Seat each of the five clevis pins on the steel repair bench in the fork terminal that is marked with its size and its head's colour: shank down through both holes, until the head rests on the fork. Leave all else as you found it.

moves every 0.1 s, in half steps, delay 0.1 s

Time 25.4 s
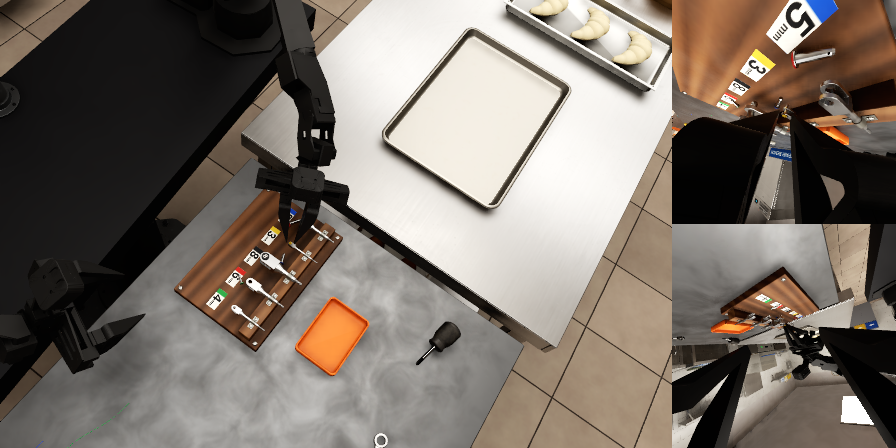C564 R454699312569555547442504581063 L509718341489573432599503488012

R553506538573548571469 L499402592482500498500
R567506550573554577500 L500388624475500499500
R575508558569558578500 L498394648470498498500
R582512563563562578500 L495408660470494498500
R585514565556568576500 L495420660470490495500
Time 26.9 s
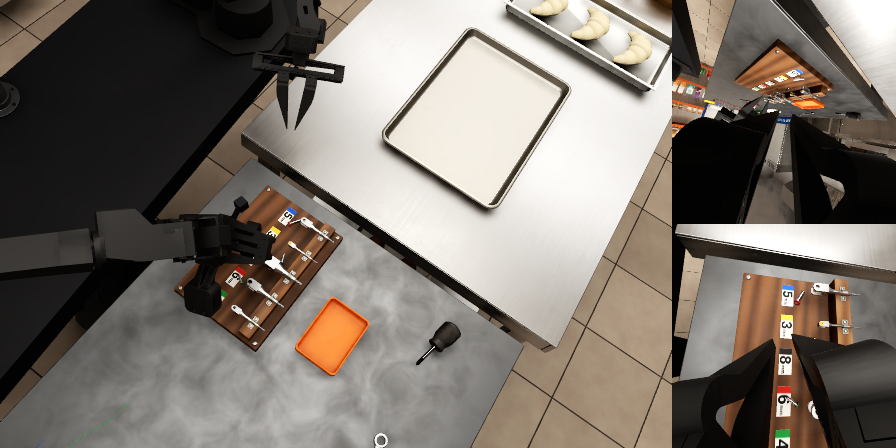C564 R498714346540584536587476458017 L506698385494556417600497491012

R574504551521586522500
R552504536513556510500
R531502520
R515496507
R510490502
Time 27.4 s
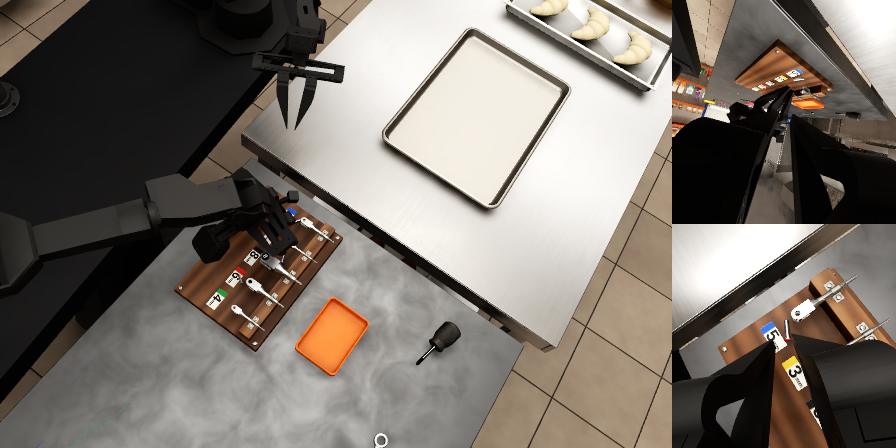C564 R508720354541588525560494420016 L506698385494556417600497491012

hold
hold
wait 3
R504492499
R506500497
R506508497
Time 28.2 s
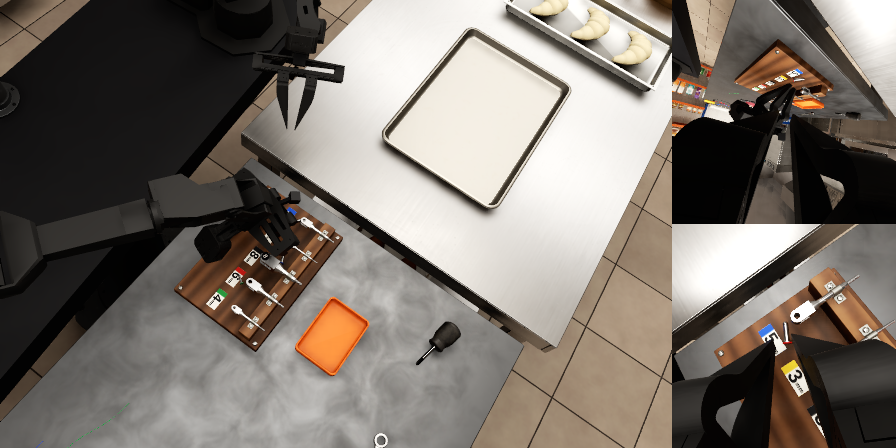C564 R509720354542587525560494420016 L506698385494556417600497491012

R504510499
R503508497
R503504497
R503500497
R504500499
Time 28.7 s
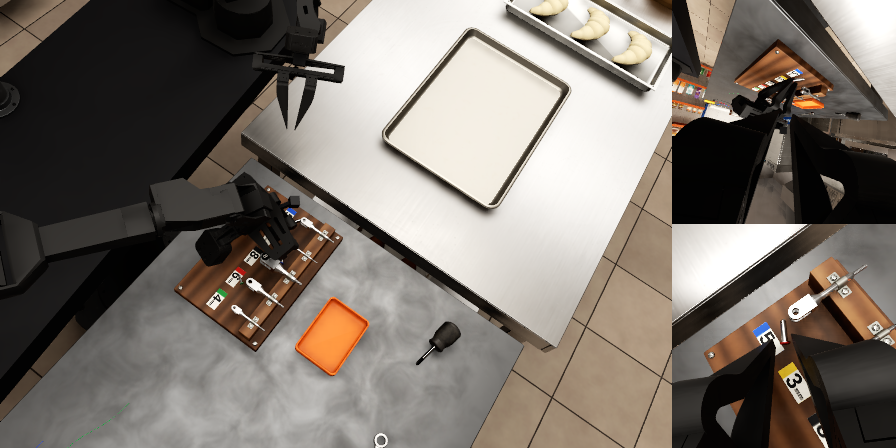C564 R509724353543587525560494420016 L506698385494556417600497491012

hold
hold
hold
R503492497501500499483
hold
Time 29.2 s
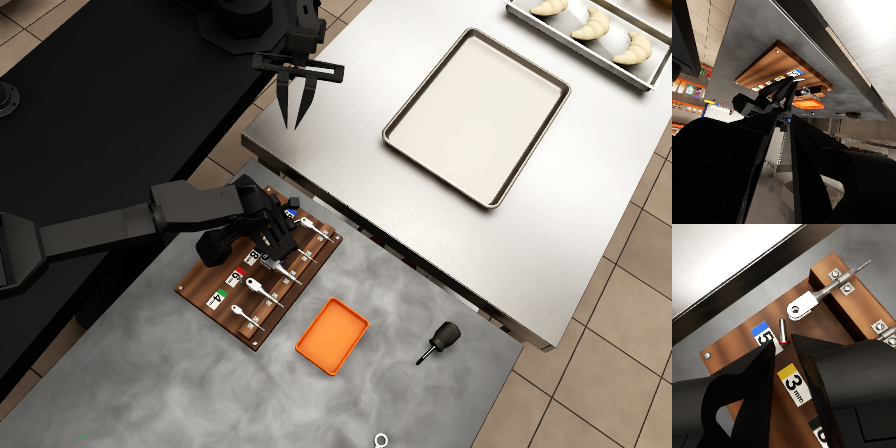C564 R509725354543587525560494420008 L506698385494556417600497491012

hold
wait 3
R500452489497484489504
R496416482491464479500
R489402471479436467500
R487394469474414456500
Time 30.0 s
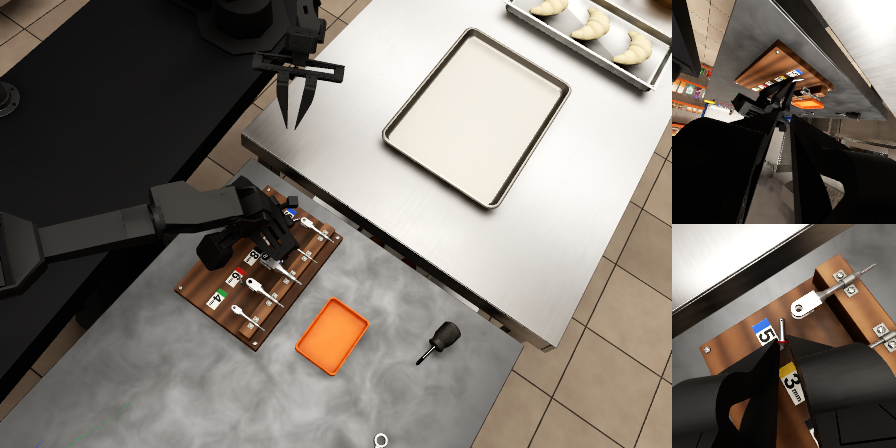C564 R508723352542587526570488429008 L506698385494556417600497491012

R485406467467402448500
R484420466463398447500
R482428467460400444500
R481430466459400440500
R479432467459404437500
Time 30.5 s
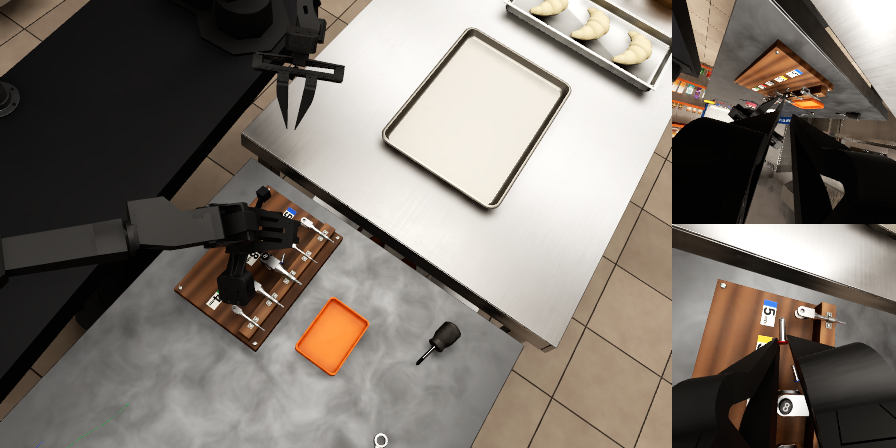C564 R504714346546581536587451501008 L506698385494556417600497491012

R479434467456406434500
R482438467455410433500
R482440467452412430500
R482438467449414430500
R479436467448418428500
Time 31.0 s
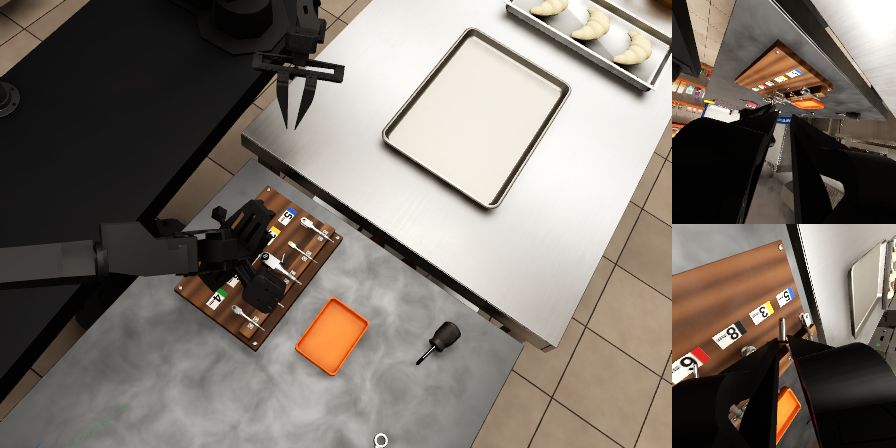C564 R500710340551574544533436570008 L506698385494556417600497491012

R479434467444420427500
R478436466439424425500
R480438464437426425500
R481442466434430425500
R482448464435434429500
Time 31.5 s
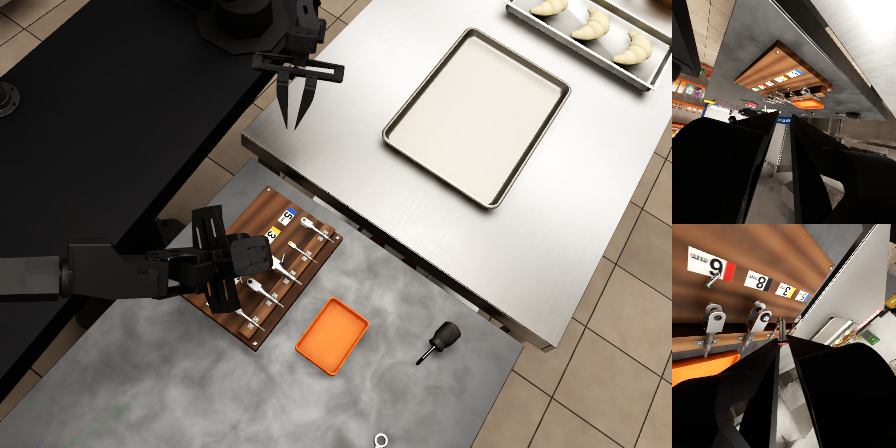C564 R496705333558567546458477588008 L506698385494556417600497491012

R484456466439442436500
R491470470459462454500
R498488477479480473500
R502508484496494490500
R503524492501500499500
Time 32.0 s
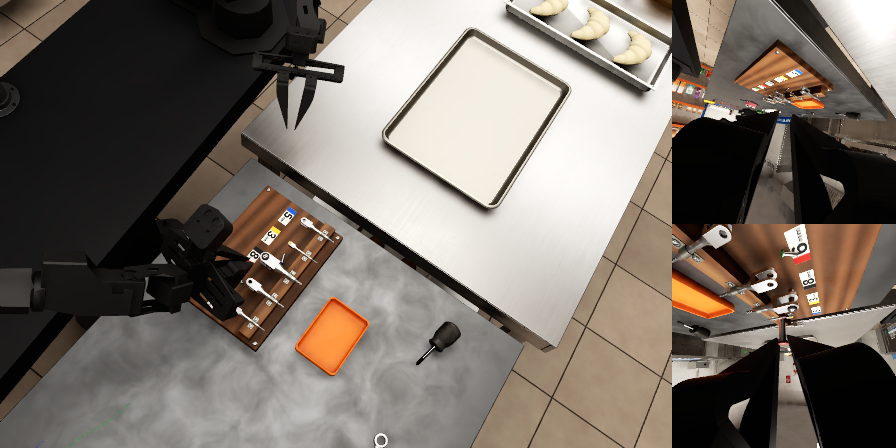C564 R494704328564562545430523567008 L506698385494556417600497491012

R504526496503502503500
R504520496
hold
hold
hold
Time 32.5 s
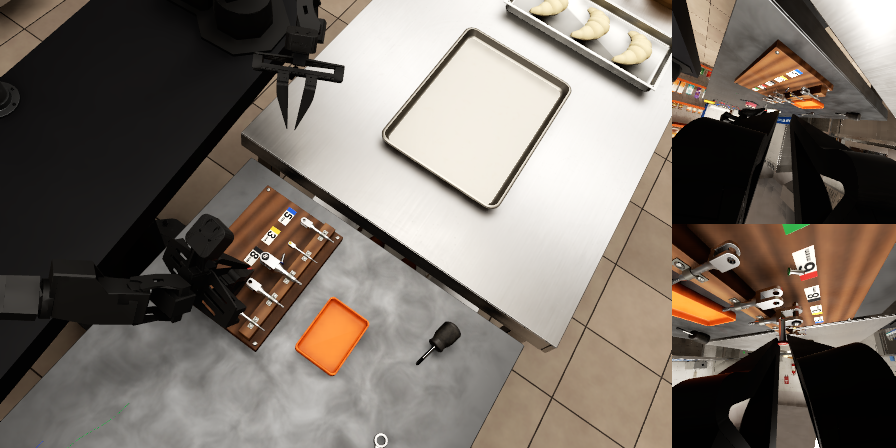C564 R494709327563563546429522567008 L506698385494556417600497491012

R503494497
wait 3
R503500494501498499500
R502506493
R503510492500496500500
R503510492
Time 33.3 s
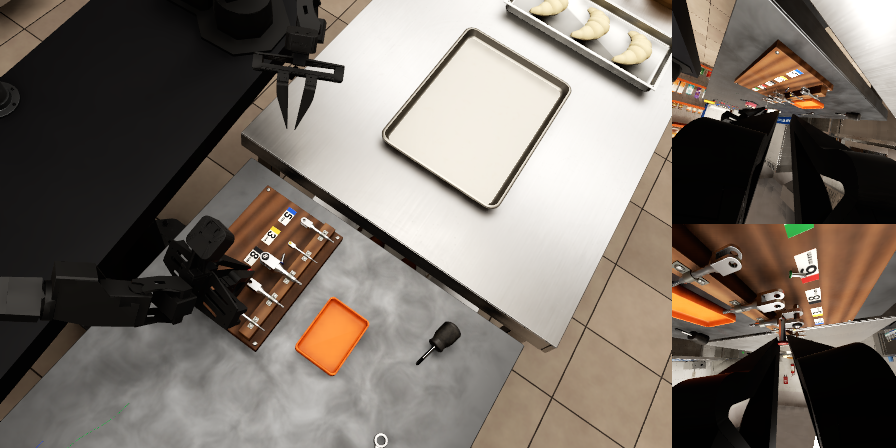C564 R494710327562563546428522566008 L506698385494556417600497491012

R503506494
R503500494
R503498497501500499500
R503500497
R503500497
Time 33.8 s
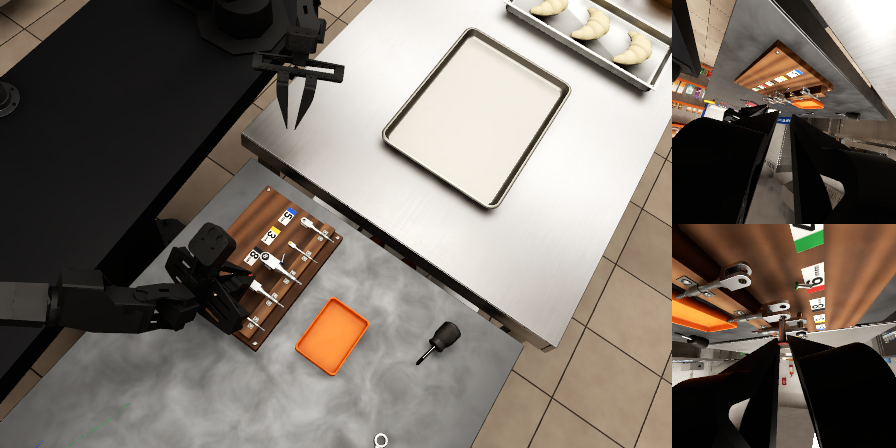C564 R495712326562563547428522565008 L506698385494556417600497491012

hold
hold
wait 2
R506470497500500494500
R509446497502500490500
R506438503502502490500
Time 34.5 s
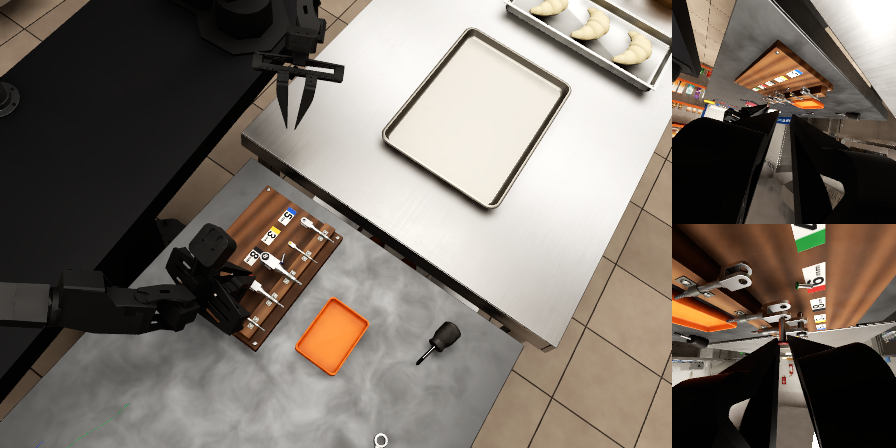C564 R495712326561563547427522565008 L506698385494556417600497491012

R501438507502506490500
R500444508
R501460507500500492500
R501484501500498494500
R502504496500498500500
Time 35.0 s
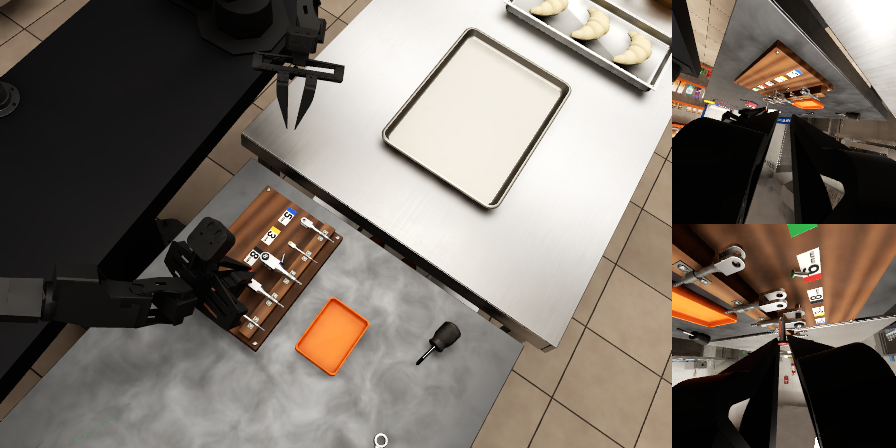C564 R495709327563563546429522566008 L506698385494556417600497491012

R503508494
R502510493
R502502496
hold
hold
